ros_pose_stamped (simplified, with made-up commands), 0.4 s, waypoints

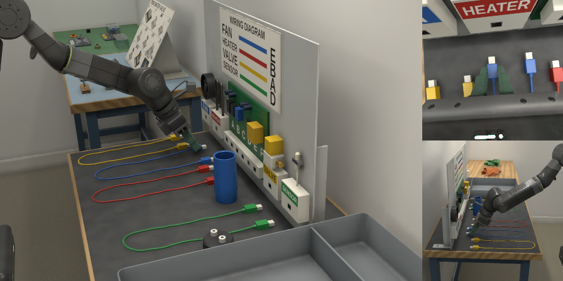R 682 50 887, 52 -1 -86, -2 -100 0, 17. Base. Camera 335 -1255 1470, 27 88 -39, 95 -31 -5
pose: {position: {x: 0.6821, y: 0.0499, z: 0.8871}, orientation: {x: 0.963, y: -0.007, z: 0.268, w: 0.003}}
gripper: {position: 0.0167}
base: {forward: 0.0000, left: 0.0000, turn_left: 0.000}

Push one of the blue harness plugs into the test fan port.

pose: {position: {x: 0.6610, y: 0.0816, z: 0.9427}, orientation: {x: 0.963, y: -0.003, z: 0.268, w: 0.002}}
gripper: {position: 0.0000}
base: {forward: 0.0000, left: 0.0002, turn_left: 0.000}
